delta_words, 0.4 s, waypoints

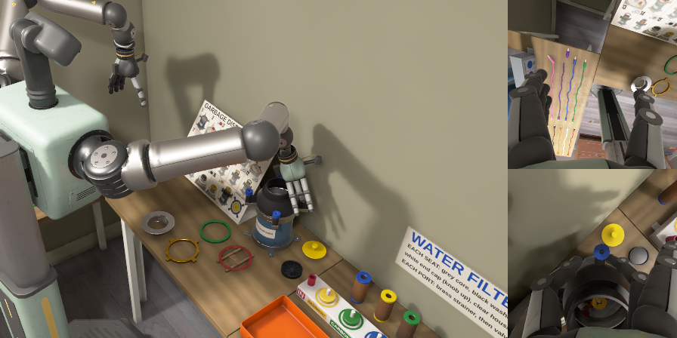R 232 1000 1212, 40 92 1, 0 1 -100, 35, tips 0 -25 145, 23 101 131, 0 28 148, -23 101 131. L -378 852 1516, 0 100 0, 76 0 -65, 126, tips 0 76 145, 23 -74 147, 0 -74 147, -23 -74 147. Base. Camera 1201, 4 60 80, 100 -7 0

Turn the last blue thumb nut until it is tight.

R right 10 near 30 tipaway 0 close 8t500500500i500503497m500494498r500502498 L right 0 tipaway 0 B500500501
